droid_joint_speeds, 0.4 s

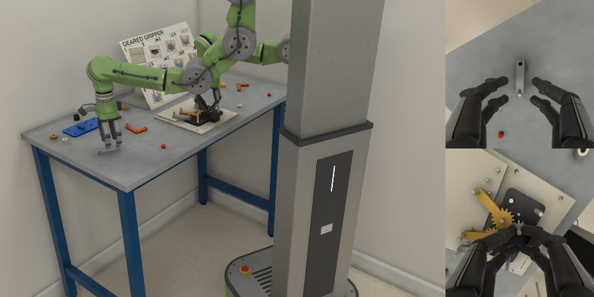R joints -51 7 39 50 140 118 -43, 383 172 52, 0 0 -100, -59 -81 0, 6, tips 19 -12 147, 18 10 147, -18 7 145, -18 -8 145. L joints 60 0 36 63 137 124 -104, 301 575 46, 0 0 -100, 100 -2 0, 38, tips 18 27 147, 18 -27 146, -18 -27 147, -18 27 147. Torso joints 829. Base. Camera -1126 855 776, 79 -39 -48, -45 -90 -1

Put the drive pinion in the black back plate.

[0.00, 0.02, -0.06, -0.01, 0.04, -0.08, 0.04, 1.00, 0.000, 0.000, 0.000, 0.000, 0.000, 0.000, 0.000, 0.000, 0.000, 0.000, 0.000, 0.000, 0.00, 0.00, 0.00, 0.00, 0.00, 0.00, 0.00, 0.70, 0.000, 0.000, 0.000, 0.000, 0.000, 0.000, 0.000, 0.000, 0.000, 0.000, 0.000, 0.000, 0.000, 0.000, 0.000, 0.000]
